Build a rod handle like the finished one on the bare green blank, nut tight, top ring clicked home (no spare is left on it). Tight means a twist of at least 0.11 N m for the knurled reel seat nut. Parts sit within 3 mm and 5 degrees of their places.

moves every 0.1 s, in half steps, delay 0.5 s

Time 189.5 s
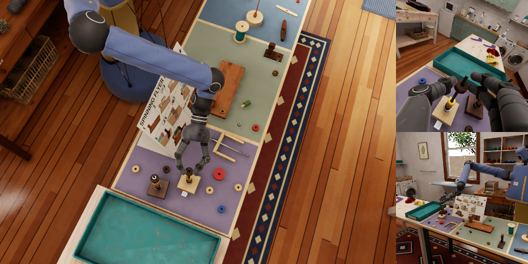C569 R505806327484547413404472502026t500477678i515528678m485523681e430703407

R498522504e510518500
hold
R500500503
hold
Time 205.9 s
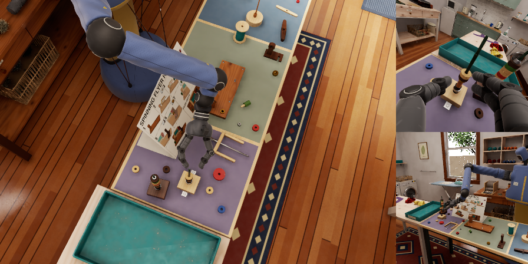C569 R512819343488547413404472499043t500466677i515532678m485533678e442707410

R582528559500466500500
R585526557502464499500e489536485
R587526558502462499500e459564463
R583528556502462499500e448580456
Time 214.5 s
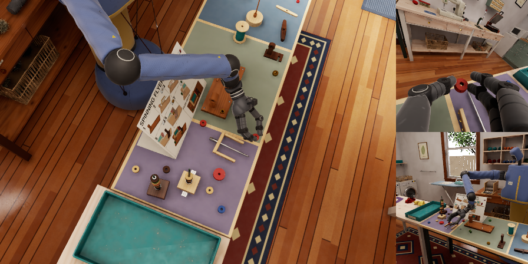C569 R574829370546549425427473438026t500476679i515527678m485522681e444731389

B514444500
B513446501
B512449501
B512452500
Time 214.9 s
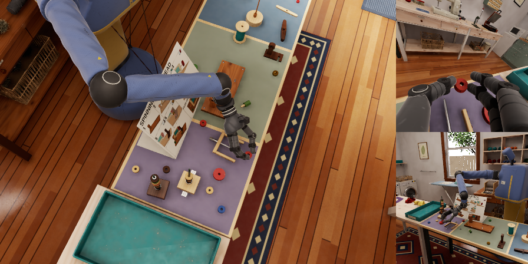C569 R564829349546549426427473437026t500476679i515527678m485522681e435731367

B511456500
B509462500
B508469500
B507474500
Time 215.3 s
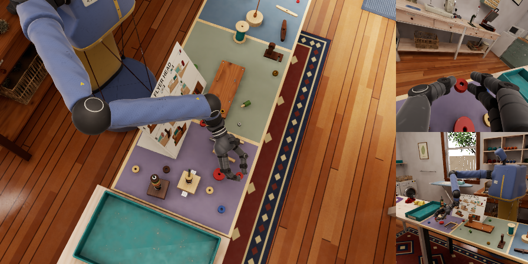C569 R553829324546549426427473437026t500476679i515527678m485522681e425731345

B505481501
B503488501
hold
hold
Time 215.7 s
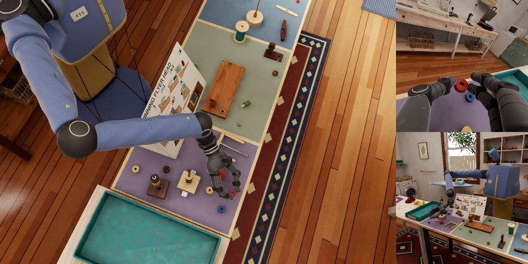C569 R546829308546549426427473437026t500476679i515527678m485522681e418731330

hold
R499482506
R496468508500502500500
R491448511500504500500
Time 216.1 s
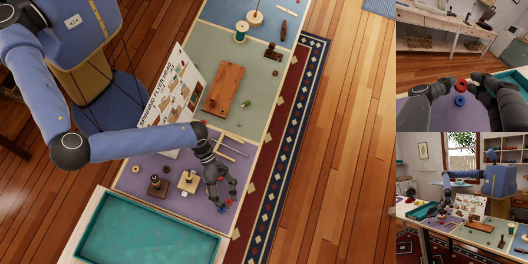C569 R544829303546549426427473437026t500476679i515527678m485522681e416731324

R486432515500506500500
R477416519500508500500
R464408521498508501500e492456503
R453408524498508501500e492416513
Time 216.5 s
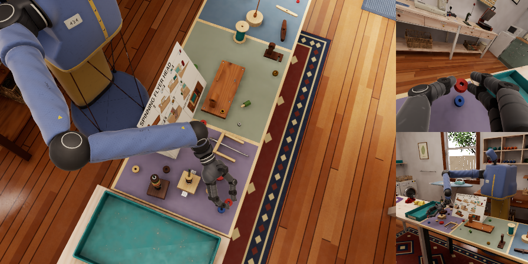C569 R544826304546549426427473437026t500476679i515527678m485522681e416730324

R445412527500508500500e503378532
R439422534498508501500e506364545
R429432539498510501500e508364556
R424444545498510501500e512368568
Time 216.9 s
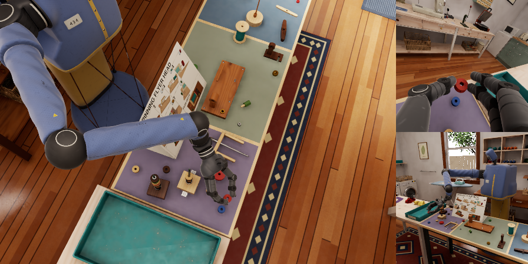C569 R538810307543549424425473440026t500476679i515527678m485522681e414722324

R422454546501510502500e512372578
R429464542501510502500e511386581
R440468536e507416564
R455476527500506503500e505444548
